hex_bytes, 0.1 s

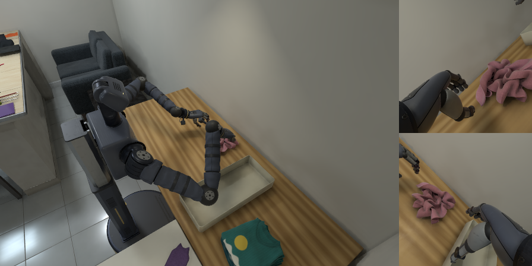R 130 893 843, 0 100 -1, 73 0 68, 96, tips 15 -13 123, 21 106 124, 4 107 126, -13 107 122, -27 101 104. L 27 995 1125, 45 89 10, -87 46 -20, 46, tips 15 -16 124, 21 -77 125, 4 -77 126, -12 -78 122, -28 -81 110. Base. Camera 1896, 0 69 72, 100 0 0

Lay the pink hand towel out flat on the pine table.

80080080080080080000080080080080080080080080080080080080080080080082480289E8687FA81C846800800800800800800800800800800800800800800800800800800
